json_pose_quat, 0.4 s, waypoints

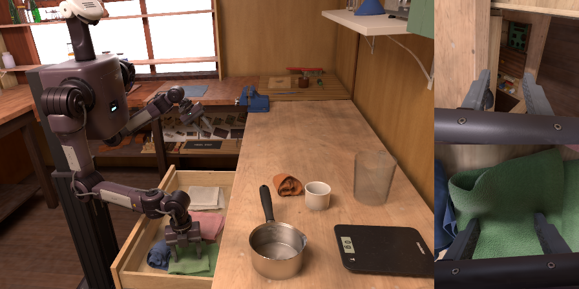R 424 -321 746, 3 0 -100, 98 20 3, 67. L 420 231 970, 58 0 -82, -82 1 -58, 40. Base. Camera 678 -1106 1514, -14 90 -42, 99 12 -7
{"right": {"position": [0.424, -0.321, 0.746], "rotation": [0.013, 0.633, 0.774, 0.012], "gripper": 0.067}, "left": {"position": [0.420, 0.231, 0.970], "rotation": [0.213, -0.671, 0.677, -0.215], "gripper": 0.040}, "base": [0.000, 0.000, 0.000]}

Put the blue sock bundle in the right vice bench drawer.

{"right": {"position": [0.428, -0.321, 0.742], "rotation": [0.014, 0.634, 0.773, 0.013], "gripper": 0.074}, "left": {"position": [0.421, 0.230, 0.971]}}
